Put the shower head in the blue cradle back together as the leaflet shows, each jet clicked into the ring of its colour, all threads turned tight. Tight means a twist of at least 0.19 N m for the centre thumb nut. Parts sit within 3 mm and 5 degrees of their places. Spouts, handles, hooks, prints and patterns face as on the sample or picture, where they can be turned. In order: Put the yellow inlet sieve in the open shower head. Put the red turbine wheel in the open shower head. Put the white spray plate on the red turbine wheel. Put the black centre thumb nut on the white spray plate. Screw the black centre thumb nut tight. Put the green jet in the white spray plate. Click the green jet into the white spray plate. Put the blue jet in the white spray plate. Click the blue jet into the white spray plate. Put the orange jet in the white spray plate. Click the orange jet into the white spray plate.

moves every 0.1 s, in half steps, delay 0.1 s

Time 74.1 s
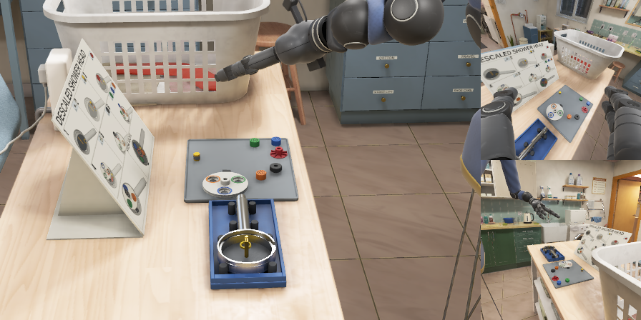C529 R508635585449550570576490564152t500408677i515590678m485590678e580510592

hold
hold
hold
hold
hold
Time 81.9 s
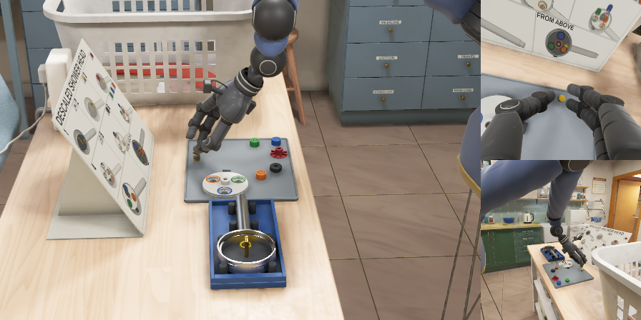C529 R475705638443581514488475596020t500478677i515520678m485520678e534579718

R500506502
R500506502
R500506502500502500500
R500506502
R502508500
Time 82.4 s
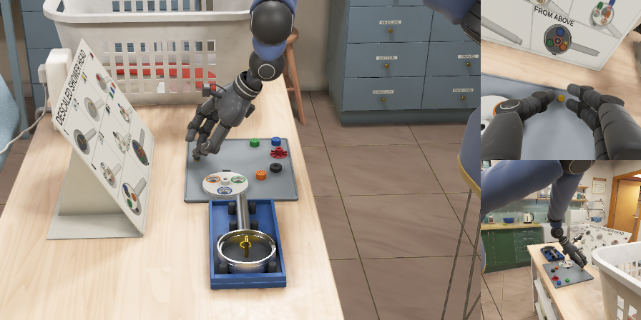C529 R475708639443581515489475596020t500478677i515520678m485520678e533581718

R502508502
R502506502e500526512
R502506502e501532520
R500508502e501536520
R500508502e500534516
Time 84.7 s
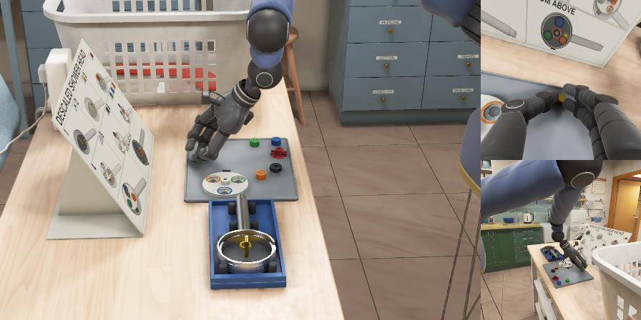C529 R474713641443581515489475596006t500485677i515512678m485515679e532589721

Rt500503499i500499500m500497499
Rt500507498i500498499m500495499
Rm500495499
hold
Rm500494498
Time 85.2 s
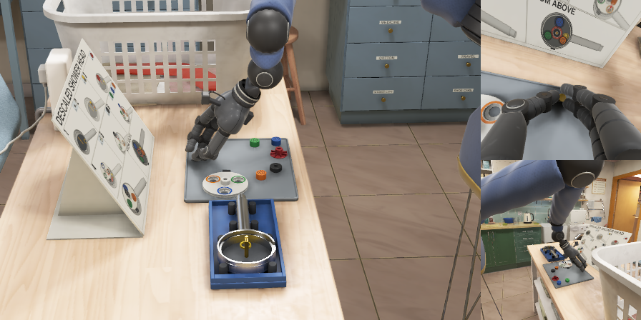C529 R474713641443581515489475596003t500487676i515508678m485515679e532589721

hold
hold
R504488497
R504476497
R505460495500506498500
R507446493501516496500
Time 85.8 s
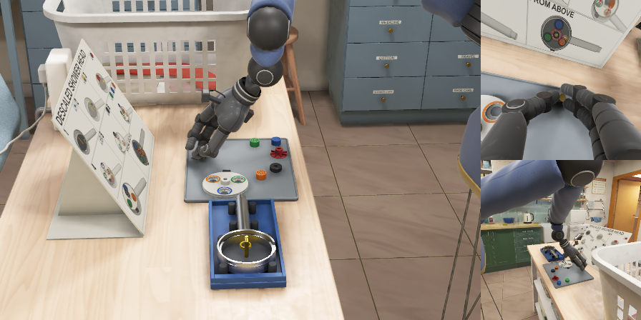C529 R474711640443581515489475596003t500487676i515508677m485515679e533588721

R516430486501530496500e483432434
R527424476503542494500e473420407
R538442470503546495500e467428392
R544468470506544497500e467430381
R548482469506540497500e474428372
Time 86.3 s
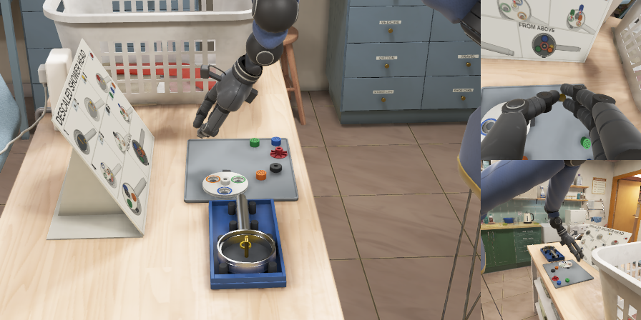C529 R480695637453583530515474595003t500487676i515508677m485515679e528571703

R556488466506540497500e479432366
R563494461508542499500e479444364
R567496458508542501500e482458361
R571498456510544503500e486466359
R576500453510546503500e490476358
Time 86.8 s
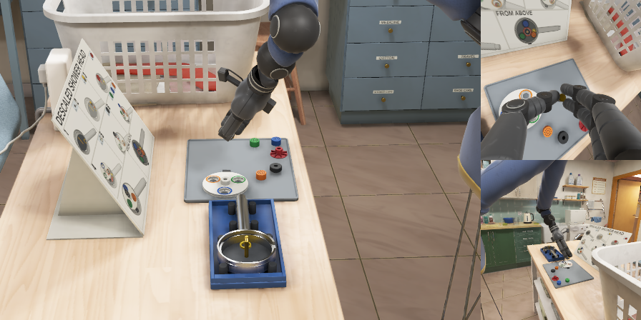C529 R495693628468581549549470582003t500487676i515508677m485515679e523554667

R582500450513548504500e492486356
R584500448515550506500e496494355
R580500448515548508500e506494360
R572502455515542508500e523486365
R556500466513532504500e529482389
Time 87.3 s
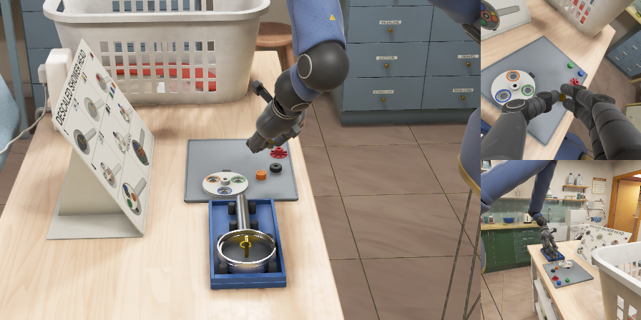C529 R516693616488572568580466549003t500487676i515508677m485515679e523548628

R537498477508522503500e524488424
R521498489504512501500e513494460
R510500497
Rt500503499m500493497
hold
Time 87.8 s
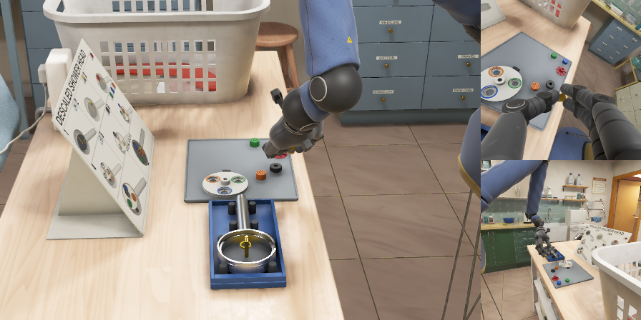C529 R525693611498567574588466533003t500487676i515508677m485515679e528545610

hold
B502503501
B510511505
B519522509
B528532514
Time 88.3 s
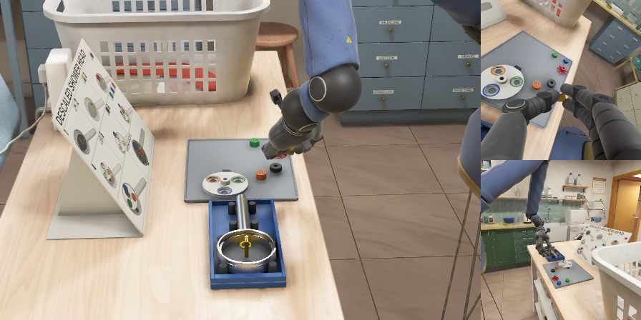C529 R524693609498567574588466533003t500486677i515508677m485514679e527545606

B534539517
B537543519
B537543519
B534539517
B528532514
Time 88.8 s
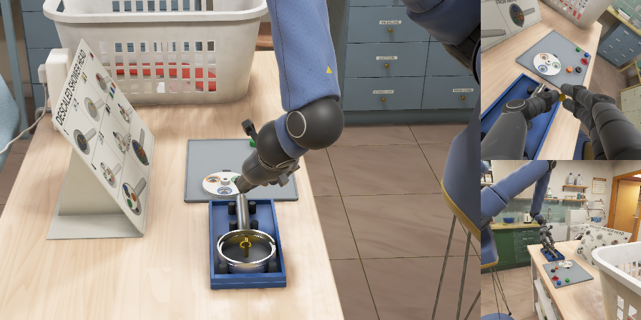C529 R509693575494567574586466538003t500486677i515508677m485514679e512545574

B520522510
B510511505
hold
hold
hold
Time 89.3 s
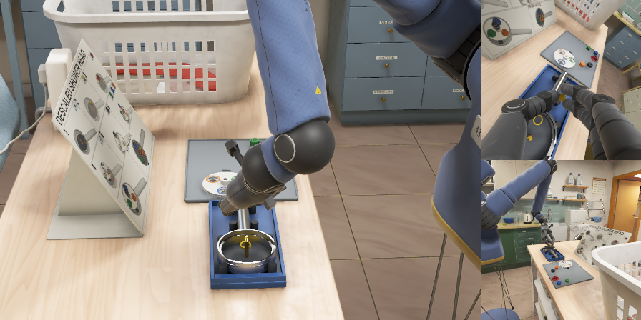C529 R503693559491567574585466541003t500486677i515508677m485514679e506545558

hold
hold
hold
hold
hold
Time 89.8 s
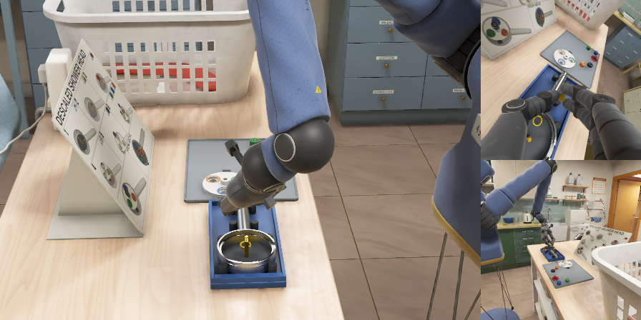C529 R502693559491567574584466541003t500486677i515508677m485514679e506545558

hold
R502500498e504498492
R502502498e511494482
R504502496e515490479
R504502496e513492483
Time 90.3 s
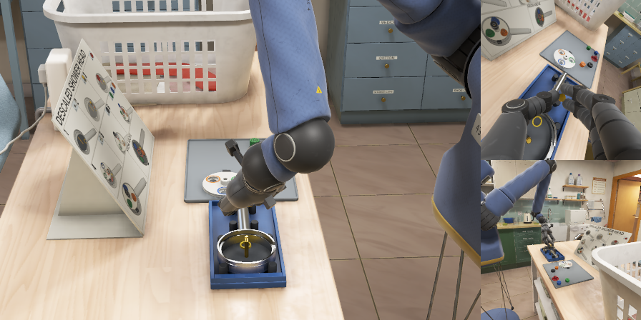C529 R502694559491567574584466541003t500486677i515508677m485514679e507544556

Re510496490
R502498500
hold
hold
hold
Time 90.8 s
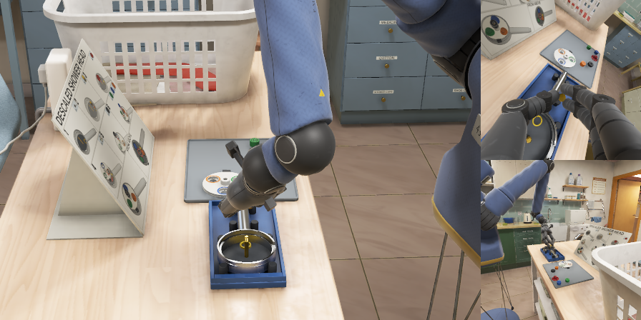C529 R503694559491567574584466541003t500486677i515508677m485514679e510542554

hold
hold
R502502490
R501508480
R499514468500502502500
R496518460
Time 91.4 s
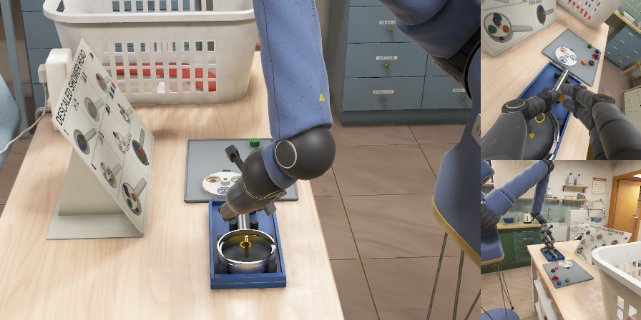C529 R502696557491567574585466541003t500486677i515508677m485514679e509544552

R496522458
R496524460498500500500
R497524472
R499522484
R502518494e493518482
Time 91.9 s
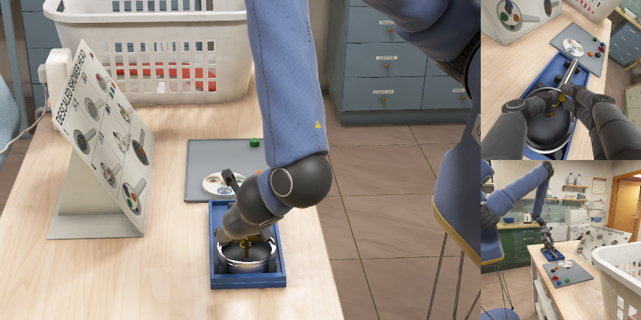C529 R501703547492567574585466540003t500486677i515508677m485514679e507550544

R502514496
R502508498
hold
hold
hold
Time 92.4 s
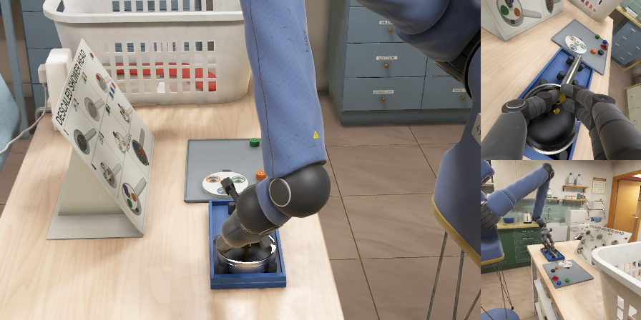C529 R501706547492567573585466541003t500486677i515508677m485514679e506553542

R504498498
R502502498
R502504498
R502504500
R502504500
R504504498
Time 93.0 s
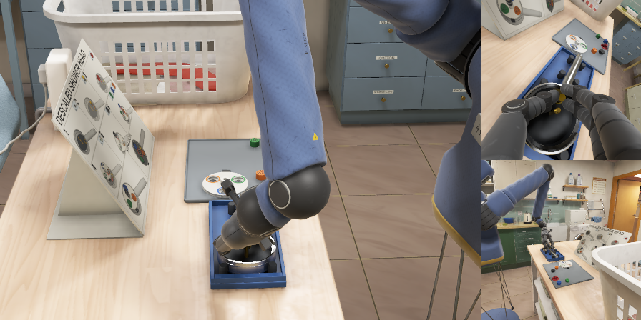C529 R501707547492568573585466541003t500486677i515508677m485514679e506554542

R504502498
R502502500
R502504500
R502504498
Rt500503499m500497499
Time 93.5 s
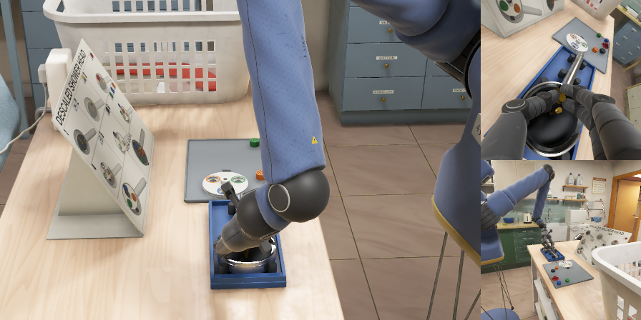C529 R501708547492568573585466541000t500487676i515508677m485512678e505555541

hold
R504498500
hold
hold
hold
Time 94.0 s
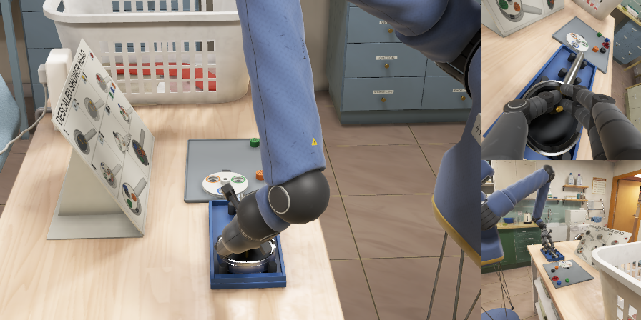C529 R501709547492568573585466541000t500490675i515508677m485509677e505556541

Rt500499500i500501500
Rt500497501i500504500m500503501
Rt500493501i500507500m500506501
Rt500493501i500507501m500507501
hold
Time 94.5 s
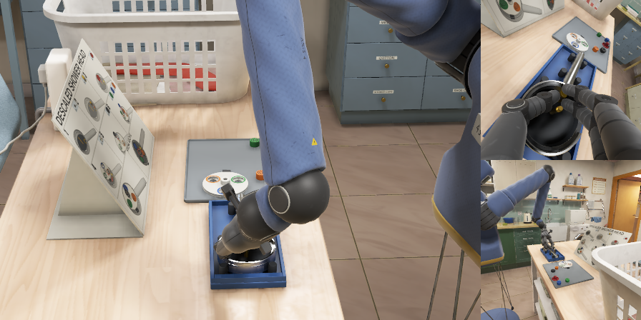C529 R501709547492568573585467541005t500486676i515513677m485513678e505556541

Rt500496500
R502496498
R502488498t500497501i500501500
R502480498
R502474498t500500501
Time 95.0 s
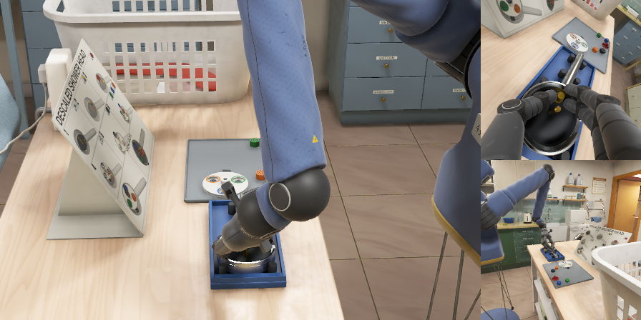C529 R501707547491568573585467541013t500481677i515516678m485516678e505555541

R502464502t500501500
R502448510
R503444522e523456529
R501450536
R502464540t500501500
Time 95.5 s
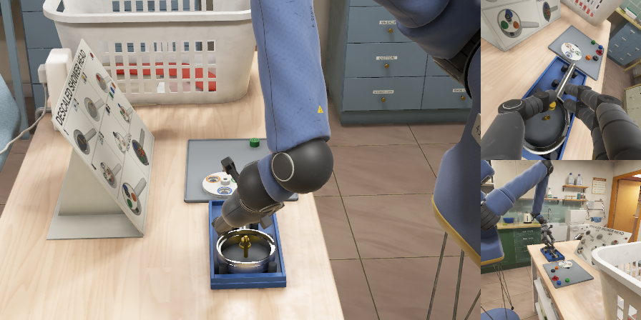C529 R501696550491568573585467541013t500481677i515516678m485516678e510546547

R499476532
R501486518
R502490508
R502494504
hold
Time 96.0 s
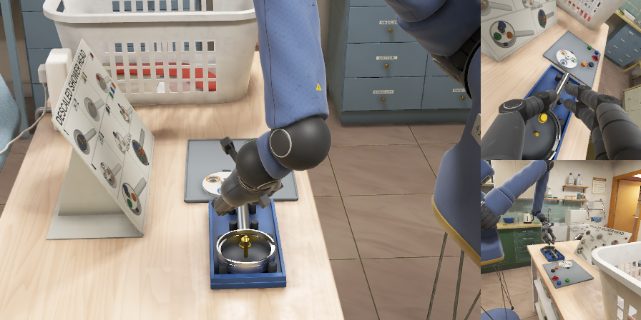C529 R500691557492568573585467541012t500482677i515516678m485516678e511540554

hold
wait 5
Rt500496501i500504501m500504501
Rt500479506i500521506m500522506
Rt500452507i500544506m500542506
Rt500442501i500560501m500561501
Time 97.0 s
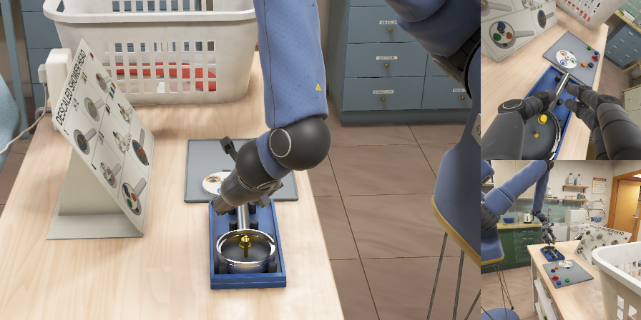C529 R500691557492568573585466541023t500476679i515522680m485522680e511540554

Rt500450495i500550495m500550496
Rt500471493i500535493m500535493
Rt500482494
Rt500491497
Ri500502499m500503499
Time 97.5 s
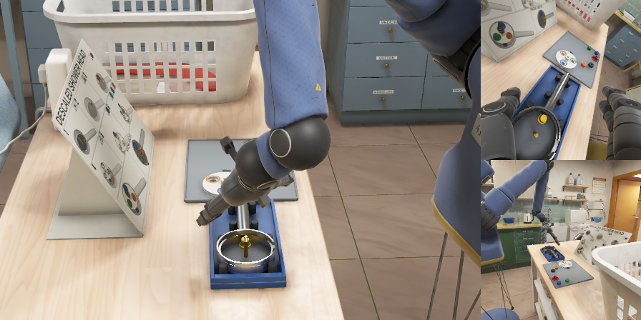C529 R500691557492568573585466541152t500411678i515588679m485587679e511540554

R502496500496500500500t500509500i500492500m500492500
R498496504488500498500t500514500i500488500m500488500
R494496510478500497500i500489500m500489500e501472574
R493498514470498495500t500509499i500490499m500490499e504462608
R491496516464498495500t500507500i500490500m500489500e496470644
